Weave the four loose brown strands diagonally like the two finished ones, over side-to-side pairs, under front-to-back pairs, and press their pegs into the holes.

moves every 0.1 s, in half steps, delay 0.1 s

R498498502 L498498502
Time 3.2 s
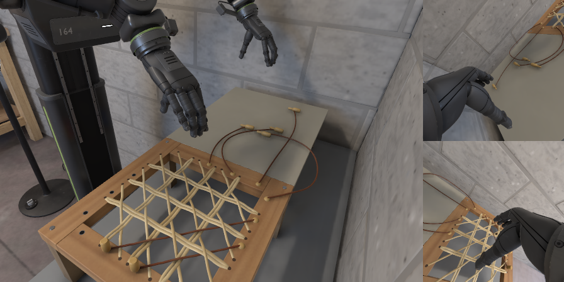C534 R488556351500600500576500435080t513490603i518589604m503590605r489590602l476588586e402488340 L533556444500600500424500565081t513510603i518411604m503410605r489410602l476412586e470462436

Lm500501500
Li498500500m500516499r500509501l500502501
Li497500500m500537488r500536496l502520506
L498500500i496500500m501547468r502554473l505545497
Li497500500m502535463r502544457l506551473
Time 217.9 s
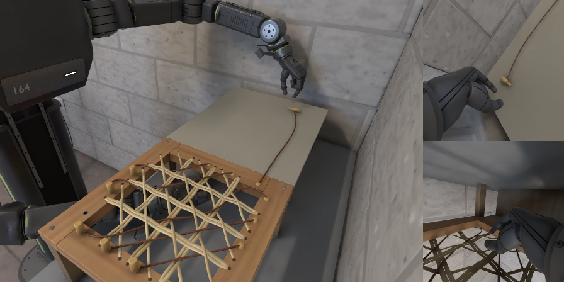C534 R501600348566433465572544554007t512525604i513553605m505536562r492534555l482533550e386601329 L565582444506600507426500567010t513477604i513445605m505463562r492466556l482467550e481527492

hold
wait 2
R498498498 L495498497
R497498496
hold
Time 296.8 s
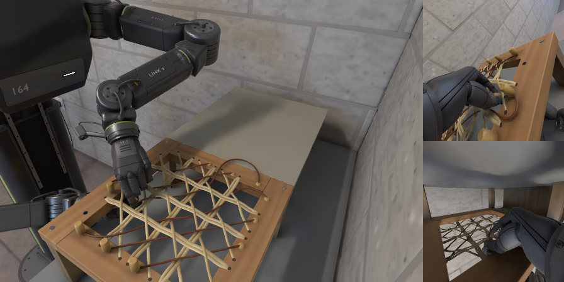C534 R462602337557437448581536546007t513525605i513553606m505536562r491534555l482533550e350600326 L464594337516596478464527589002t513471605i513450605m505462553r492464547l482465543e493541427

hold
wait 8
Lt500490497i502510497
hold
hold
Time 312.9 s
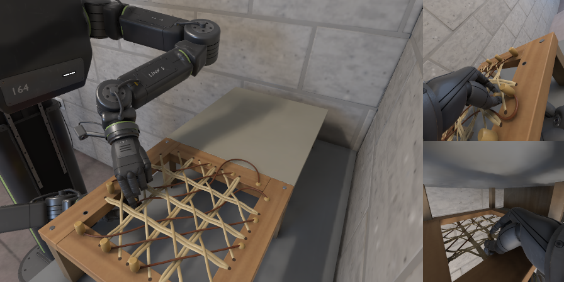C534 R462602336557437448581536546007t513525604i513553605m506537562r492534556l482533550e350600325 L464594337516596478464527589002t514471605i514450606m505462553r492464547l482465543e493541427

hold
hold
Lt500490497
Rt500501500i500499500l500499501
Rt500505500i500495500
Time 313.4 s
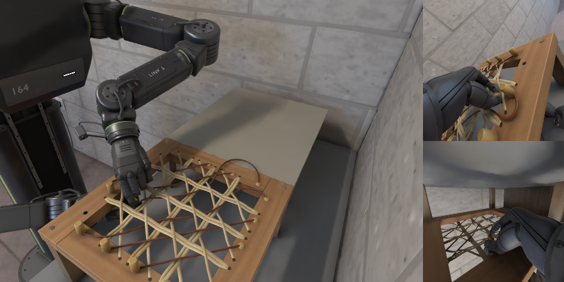C534 R462602336557437448581536546007t513525604i513553605m506537562r492534556l482533550e350600325 L464594337516596478464527589002t514470605i514450606m505462553r492464547l482465543e493541427

hold
Rt500505500i501495500
Rt500504500i501494500
Rt500504500
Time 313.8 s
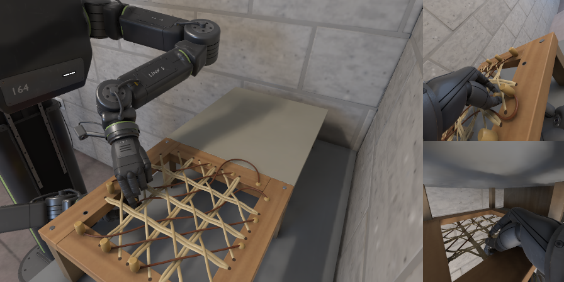C534 R462602336557437448581536546000t513530605i513548606m506537562r492534556l482532550e350600325 L464594337516596478464527589002t513471605i514450606m505462553r492464547l482465543e493541427

Rt500501499i500497499
Rt501506498i501493497m500500499r500500499l501501499
Rt501509497i501491496m500500497r500500497l501500498
Rl501500498
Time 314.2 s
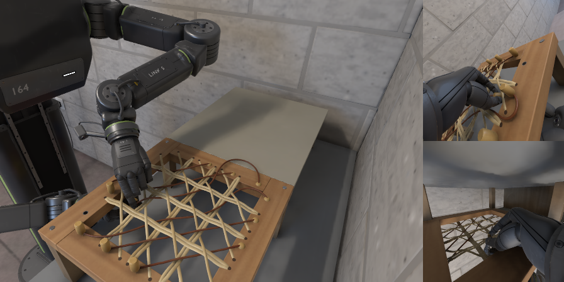C534 R462602336557437448581536546000t512530604i514546605m506537561r492534555l482533550e350600325 L464594337516596478464527589002t513471605i514450606m505462553r492464547l482465543e493541427

Rt501510497m500500497l501500498
Rm500500497r500500498l501500498
Rr500500498
Rt502509497m500500497r500500498l500500498
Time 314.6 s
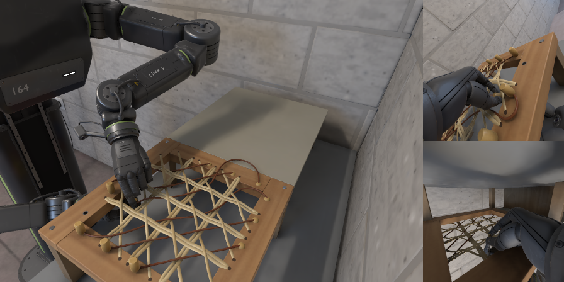C534 R462602336557437448581536546000t512531604i514546605m506537557r492534552l483533547e350600325 L464594337516596478464527589002t513471605i514450606m505462553r492464547l482465543e493541427

hold
Rm500500498r500500498l500500498
Ri502491497m500500498r500500498
hold
Rm500501498r500501498l500501499
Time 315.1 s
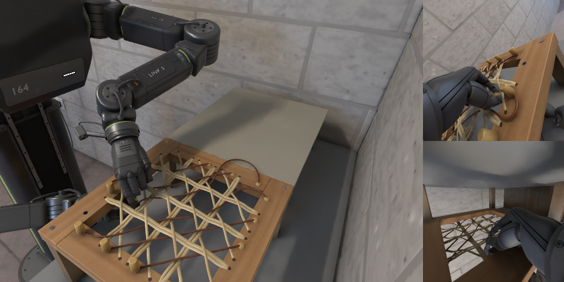C534 R462602336557437448581536546000t513532604i514546605m506537555r492533550l482533545e350600325 L464594337516596478464527589002t513471605i514450606m505462553r492464547l482465543e493541427

hold
hold
hold
Rr500501499l500501499
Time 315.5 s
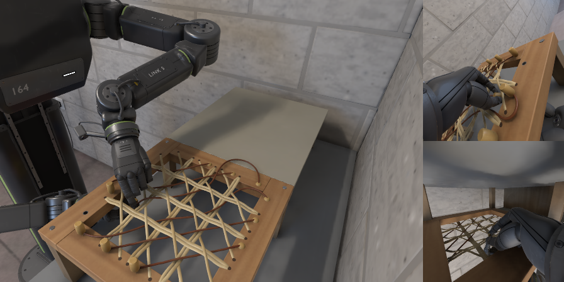C534 R462602336557437448581536546000t513532604i515546606m506538553r492535547l482534543e350600325 L464594337516596478464527589002t513471605i514450606m505462553r492464547l482465543e493541427

hold
hold
hold
Rr499501500
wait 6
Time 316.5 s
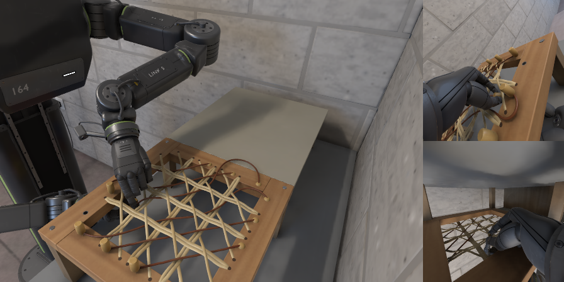C534 R462602336557437448581536546000t513532604i515546606m506538553r491536547l482535543e350600325 L464594337516596478464527589002t513471605i514450606m505462553r492464547l482465543e493541427

hold
hold
hold
Rt503508497
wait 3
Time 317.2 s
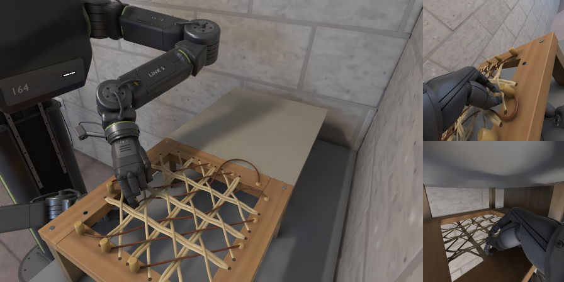C534 R462602336557437448581536546000t513532604i515546606m506538553r491536547l482535543e350600325 L464594337516596478464527589002t513471605i514450606m505462553r492464547l482465543e493541427

hold
Lt501494498i501507498
Lt500499500i500502500
Lt500501500i500499500
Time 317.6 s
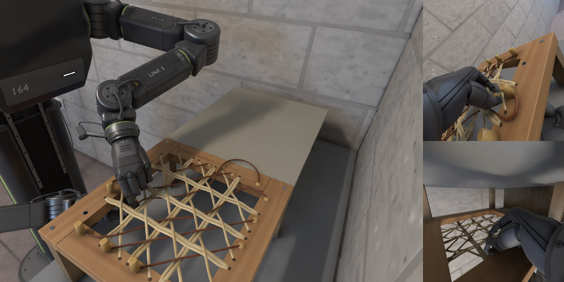C534 R462602336557437448581536546000t514532604i515546606m506538553r491536547l482535543e350600325 L464594337516596478464527589002t513471605i514450606m505462553r492464547l482465543e493541427

Lt500501500i500499500
Lt500502500i500498500
Lt500502500i500498500
hold
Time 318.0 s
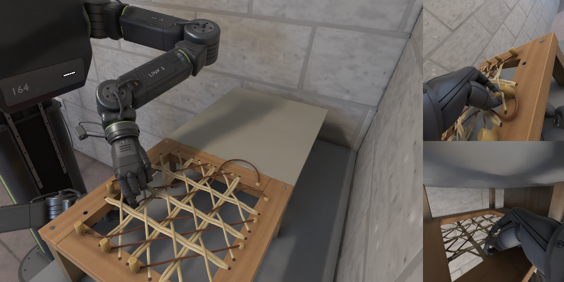C534 R462602336557437448581536546000t514532604i515546606m506538553r491536547l482535543e350600325 L464594337516596478464527589006t513473605i514447606m505462553r492464547l482465543e493541427

Lm500501504r500500502l500501503
Rt500507498i501490496 Li499500499m500500505r500501503
Lm500500505r500502506l500502505
L498494502t499502500i499499500m500502504
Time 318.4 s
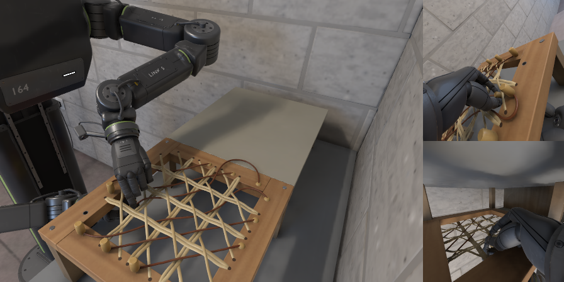C534 R462602336557437448581536546000t514531604i514546606m506538553r491536547l482535543e350600325 L464594337516596478464527589007t513474605i513446606m505463557r492465550l482466545e493541427

L499480506m500501504r500500503l500500502
R498500500 L500464512i500499500r500500502l500500501
R495500495502500500500t500509497i501492497 L501454514r500500502l500500501
R488500488502504500500 L497454505502502502500m500500502
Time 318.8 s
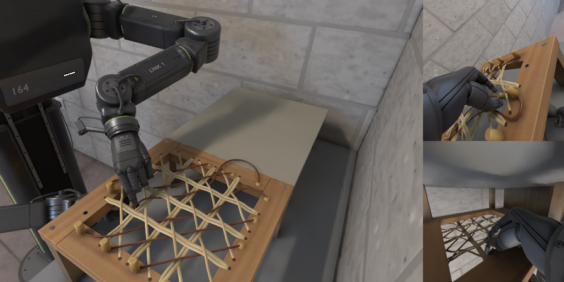C534 R462602336557437448581536546000t514531604i514545605m506538553r491536547l482535543e350600325 L464591338516596478464527589009t512476605i513445606m506464561r492466554l482467548e493539427

R477500472506508501500 L483468475510506508500m500500501l501500501e495464470
R466500457508514501500 L469482443519510515500
R460502446511516502500 L457494422524514518500
R460502448509516502500 L457502420524514518500
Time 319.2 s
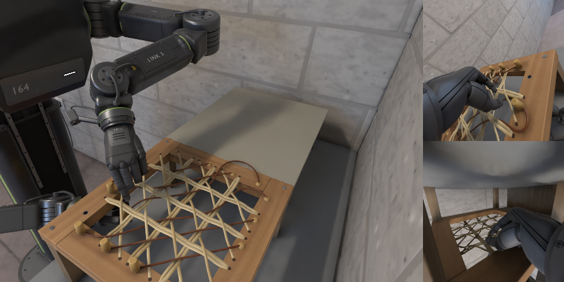C534 R459602331555439443583534543000t514531604i514546605m506538553r491536547l482535543e348599324 L461586333511598484466519592009t512476605i513445605m506464562r492466555l482467549e493534424

R471502463506512501500 L468518445
R482500481 L483530475
R493498493502504500500 L493528495
hold
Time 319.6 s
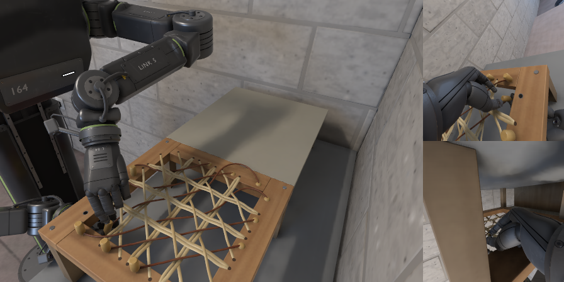C534 R454603324552442437586534539000t514531604i514546605m506538553r491536547l482535543e343597323 L456589324504600492470509595009t512476605i513445605m506464562r492466555l482467550e489533413

hold
L498500502500500500500
hold
R500500502
L500498502
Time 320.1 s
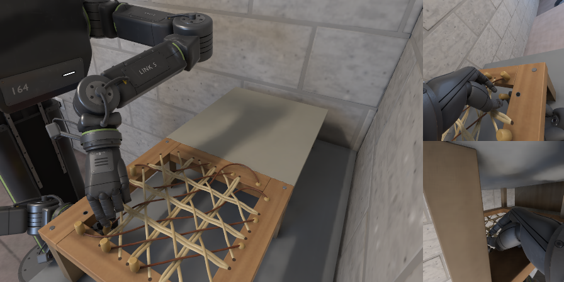C534 R454603324551442437586534539000t514531604i514546605m506538553r491536547l482535543e343597323 L456591325504600492470509595009t512476605i513445605m506464562r492466555l482467550e489535413

hold
hold
hold
hold
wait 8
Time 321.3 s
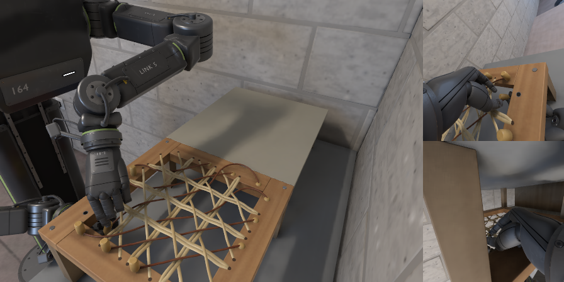C534 R454603324551442437586534539000t514531604i514546605m506538553r491536547l482535543e343597323 L456591325504600492470509595009t512476605i513445605m506464562r492466555l482467550e489535413

hold
hold
hold
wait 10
R498498502496498501500 L500498502501500504500
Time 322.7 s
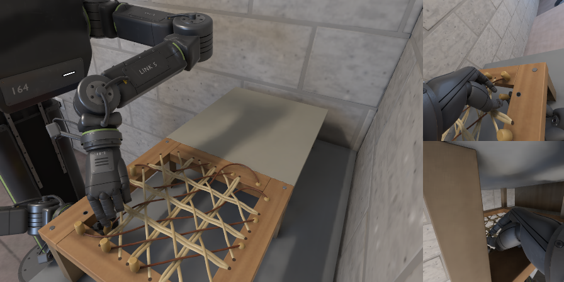C534 R454603324551442437586534539000t514531604i514546605m506538553r491536547l482535543e343597323 L456591325504600492470509595009t512476605i513445605m506464562r492466555l482467550e489535413

R498498502494496501500 L502498502503498508500
Le500490498
hold
R498498502
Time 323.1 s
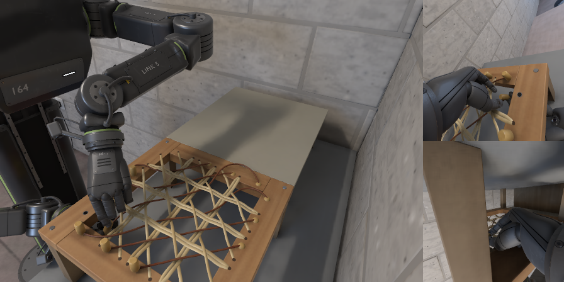C534 R454603324553441439585535540000t514531604i514546605m506538553r491536547l482535543e343596322 L457590325501600494469506595009t512476605i513445605m506464562r492466555l482467550e489535413

hold
hold
hold
hold
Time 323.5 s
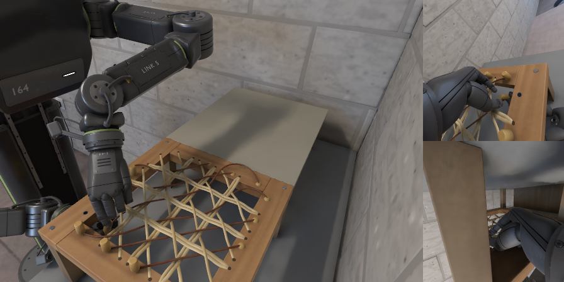C534 R454602324553441439585535540000t514531604i514546605m506538553r491536547l482535543e343597322 L457590325500600494469506595009t512476605i513445605m506464562r492466555l482467550e489534413

hold
hold
hold
hold
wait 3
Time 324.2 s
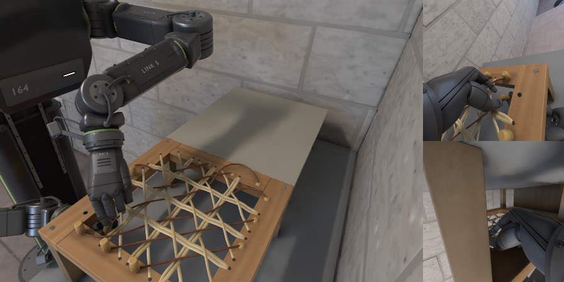C534 R454602324553441439585535540000t514531604i514546605m506538553r491536547l482535543e343597322 L457590325500600494469506595009t512476605i513445605m506464562r492466555l482467550e489534413

Rt499509497
hold
hold
hold
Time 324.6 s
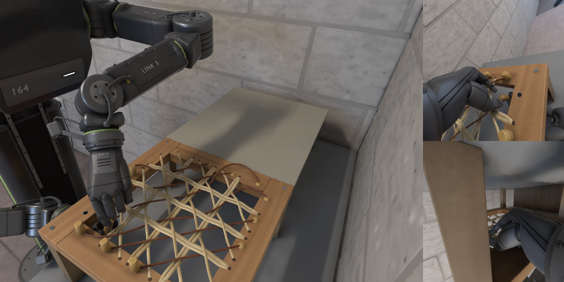C534 R454602324553441439585535540000t512531604i514546605m506538553r491536547l482535543e343597322 L457590325500600494469506595009t512476605i513445605m506464562r492466555l482467550e489534413

hold
R498500502502504500500 L500500502500502502500
R496500503506506501500
Rt502509498i501491497
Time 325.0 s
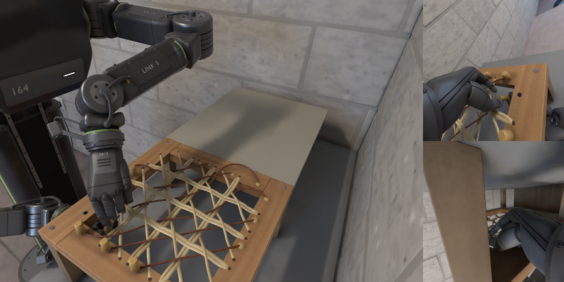C534 R454603324552441438585535539000t512531604i514546605m506538553r491536547l482535543e343597323 L457591324500600494469506595009t512476605i513445605m506464562r492466555l482467550e489534413

L498500502500500502500
R498498502 L498500502
hold
hold
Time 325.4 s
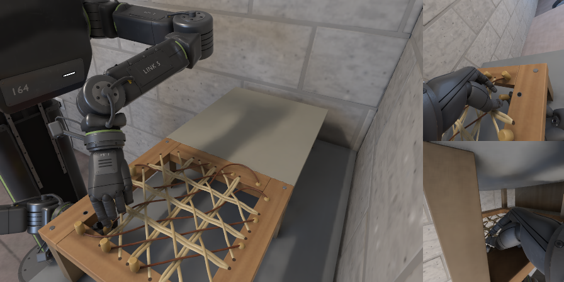C534 R453603324551443436586534538000t512532605i514546606m506538553r491536547l482535543e342597324 L457591325499600494469505595009t512476605i513445605m506464562r492466555l482467550e489534413

L498510502
L496522501498500500500
L494528501
L494524499
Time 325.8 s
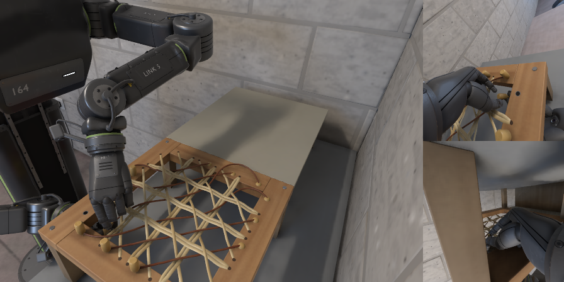C534 R453603324551443436586534538000t512532605i514546606m506538553r491536547l482535543e342597324 L456593324499600494469505595009t512476605i513445605m506464562r492466555l482467550e489535413

L496516501
hold
L498502502
Lt500496500i500503500
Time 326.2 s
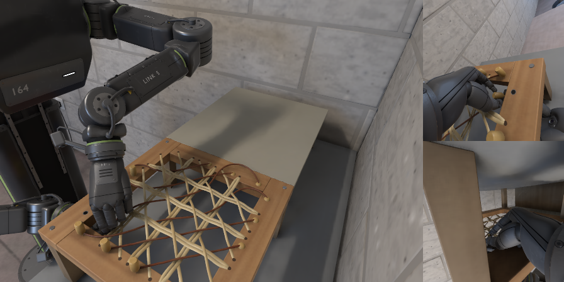C534 R453603324551443436586534538000t512532605i514546606m506538553r491536547l482535543e342597324 L456596324499600494469506595009t512476605i513445605m506464562r492466555l482467550e488538413

Lt500493500i500505500
L498500502i500505500
Lt500494500i500505500
Lt501496499i501504499
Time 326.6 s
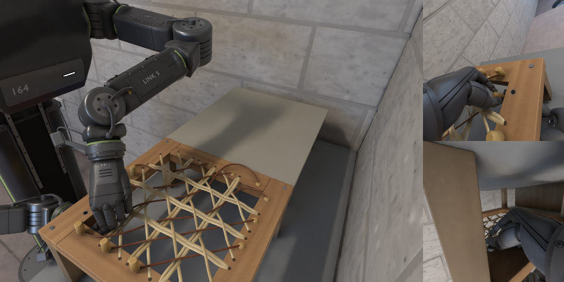C534 R453603324551443436586534538000t513532605i514546606m506538553r491536547l482535543e342597324 L456596324499600493469506595003t512471605i513448606m506464562r492466555l482467550e488538413

Lt501492497i501508497m500499499r500500499l500500499
Lt502490496i502510496m500500497r500500497l500500498
Lt501490496
Lt501489497i502510497m500500497l501500498
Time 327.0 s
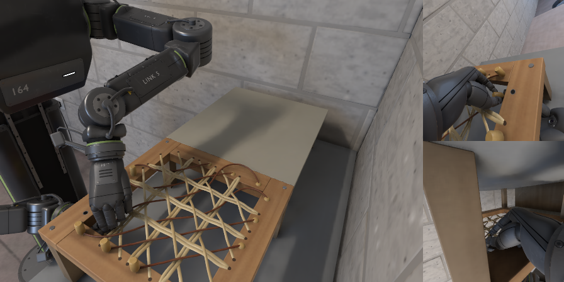C534 R453603324551443436586534538000t513532605i514546606m506538553r491536547l482535543e342597324 L456596324499600494469506595001t513470605i513449605m506463560r492466553l482467548e488538413

Lm500500497r500500498l501500498
Li501510497r500500498
Lm500500497r500500498l500500498
hold
